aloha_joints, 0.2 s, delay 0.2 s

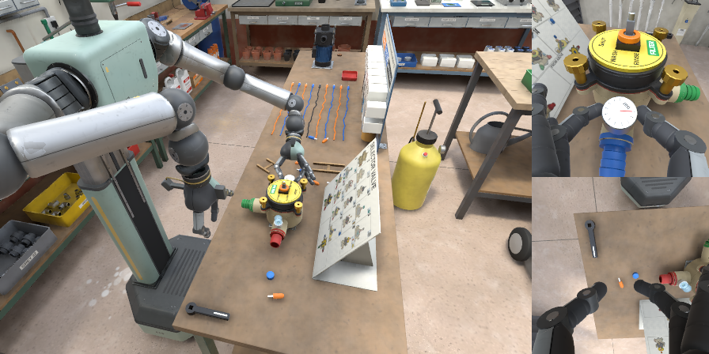R joints 112 59 -109 120 -84 9 60, 452 -298 289, 1 0 -100, -1 100 0, 32, tips 0 -26 145, 23 98 133, 0 24 147, -23 103 129. L joints 44 36 -53 64 -63 26 104, 582 102 113, 5 -88 -48, -100 -5 0, 36, tips 0 27 144, 23 -89 140, 0 -27 146, -23 -86 142. Torso joints 819. Base. Camera 724 -735 857, -20 73 -65, 97 23 -5
[0.774, 0.622, -0.921, 1.111, -1.095, 0.451, 1.808, 0.28, 0.000, 0.027, 0.144, 0.023, -0.089, 0.140, 0.000, -0.027, 0.146, -0.023, -0.086, 0.142, 1.962, 1.023, -1.908, 2.101, -1.462, 0.162, 1.043, 0.25, 0.000, -0.026, 0.145, 0.023, 0.098, 0.133, 0.000, 0.024, 0.147, -0.023, 0.103, 0.129, 0.819, 0.000, 0.000, 0.000]

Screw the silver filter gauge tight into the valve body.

[1.002, 0.488, -1.180, 0.762, -1.272, 0.662, 1.544, 0.18, 0.000, 0.027, 0.144, 0.023, -0.089, 0.140, 0.000, -0.027, 0.146, -0.023, -0.087, 0.141, 1.964, 1.023, -1.906, 2.106, -1.463, 0.164, 1.047, 0.26, 0.000, -0.025, 0.145, 0.023, 0.103, 0.129, 0.000, 0.024, 0.147, -0.023, 0.102, 0.129, 0.819, 0.000, 0.000, 0.000]
